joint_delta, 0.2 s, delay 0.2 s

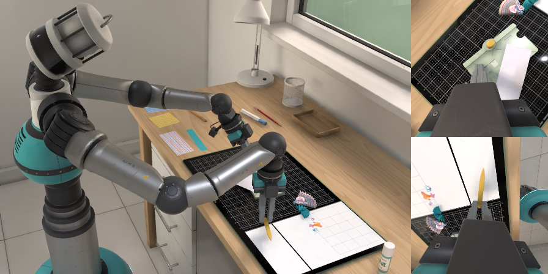R joints 56 48 -31 69 57 -109 114, 464 -392 797, 1 1 -100, -94 34 -1, 10. L joints 71 -4 -67 49 57 -61 3, 584 -139 781, 39 -39 -83, -70 -71 0, 0. Torso joints 106. Camera -118 -1241 1662, 36 77 -52, 91 -42 1

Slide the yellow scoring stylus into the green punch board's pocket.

R576488434452517508053497 L496494498484502503493500
